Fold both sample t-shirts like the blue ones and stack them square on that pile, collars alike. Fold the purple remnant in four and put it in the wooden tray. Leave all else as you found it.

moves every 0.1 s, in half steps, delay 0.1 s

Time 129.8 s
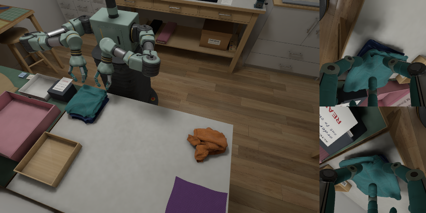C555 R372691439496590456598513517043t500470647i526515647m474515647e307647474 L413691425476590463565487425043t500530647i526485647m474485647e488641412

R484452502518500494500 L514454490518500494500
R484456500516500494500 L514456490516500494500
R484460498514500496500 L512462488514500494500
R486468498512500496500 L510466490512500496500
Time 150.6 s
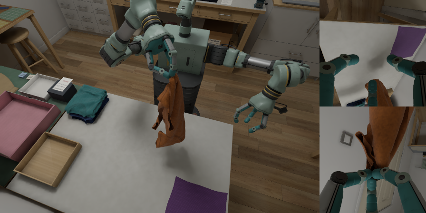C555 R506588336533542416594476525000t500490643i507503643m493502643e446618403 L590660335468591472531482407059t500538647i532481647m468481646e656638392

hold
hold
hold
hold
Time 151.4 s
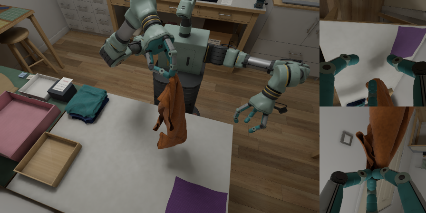C555 R506588336533542416594476525000t500490643i507503643m493502643e446618403 L589660335468591472531482407059t500538647i532481647m468481646e656638392

hold
hold
hold
hold
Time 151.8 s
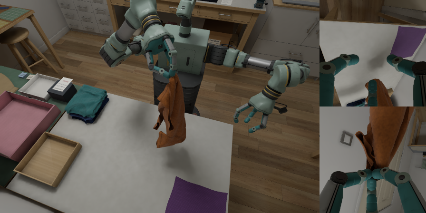C555 R506588336533542416594476525000t500490643i507503643m493502643e446618403 L589660335468591472531482407059t500538647i532481647m468481646e656638392

hold
hold
hold
hold
hold
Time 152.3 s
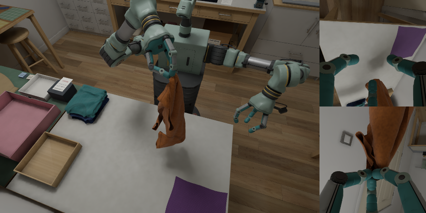C555 R506588336533542416594476525000t500490643i507503643m493502643e446618403 L589660335468591472531482407059t500538647i532481647m468481646e656638392

hold
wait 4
R496498506500494500500 L492492504500502504500
R492498510500490500500 L484486506502506508500
R488500514500484500500 L476480506502510512500
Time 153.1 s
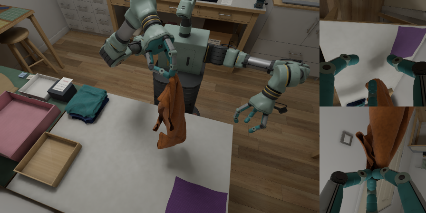C555 R506588336534542416594477526000t500490643i507503643m493502643e446618403 L589660335468590472531482407059t500538647i532481647m468481646e656638392

R486498518500482500500 L472478507502512512500t500499499
R488500518500478500500 L470476507502514514500
R488500520500478500500 L468474509504514516500t500499500i499500500
R486502520500476500500 L466472509504514518500m501501500
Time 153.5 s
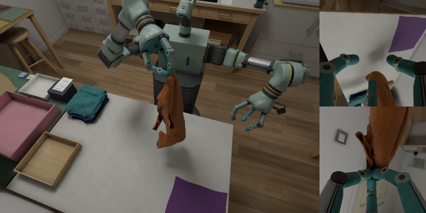C555 R504588339543543420590477536000t500490643i507503643m493502642e443620403 L585657335459588476526486405059t500537646i532481647m468481646e655638391

R486500522498474500500 L462472511504516520500i498501499m500501500
R484500522500472500500 L460470511502518522500i499500499m501501500
R484500522500472498500 L458470511504518522500t500499500i499501500m500500501
R484500522500470500500 L458468509504518522500m501500500
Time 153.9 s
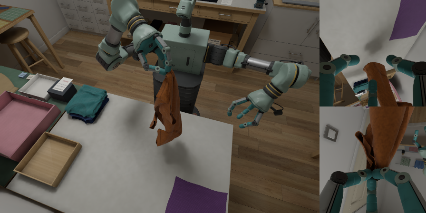C555 R502589342554542428584477549000t500490643i507503643m493502642e440624403 L578652337447583483518491402057t500537647i531482646m468482646e654638389

R484500524500470500500 L458466509504518522500
R482502524500470500500 L456466511504520522500m501501500
R482500524500470500500 L456466511504520522500t500499500i499501500
R484500524500468498500 L454466511504520524500i499500500m501501500
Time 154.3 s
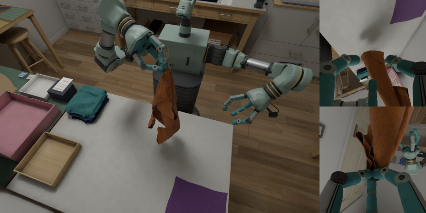C555 R500589346567543439573477564000t500490643i507503643m493501642e438627404 L570647338435576492508496400056t500536647i531482647m469482646e651638386

R484500524500468500500 L456468509504518524500i499501500
R484502524500468500500 L456466509504518524500t500499500i500500499
R484502524500470500500 L456468509504520522500i499501500m501500500
R484502522500470500500 L456466511504520522500i500499500
